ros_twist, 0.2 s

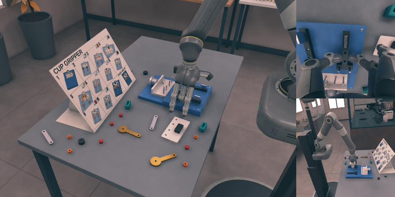R 455 -80 43, 0 -2 -100, 2 100 -2, 11, tips 0 -20 157, 30 100 175, 0 15 160, -30 94 176. Base. Camera 228 822 750, 33 -72 -61, -91 -42 0

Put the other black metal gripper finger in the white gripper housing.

twist: {linear: {x: 0.000, y: 0.001, z: -0.018}, angular: {x: 0.00, y: 0.00, z: 0.00}}
gripper: {position: 0.000}
thumb: {thumb_x: 0.000, thumb_y: 0.000, thumb_z: 0.000}
index: {index_x: 0.000, index_y: 0.000, index_z: 0.000}
middle: {middle_x: 0.000, middle_y: 0.000, middle_z: 0.000}
ring: {ring_x: 0.000, ring_y: 0.000, ring_z: 0.000}
cmd_vel: {linear: {x: 0.000, y: 0.000}, angular: {z: 0.00}}
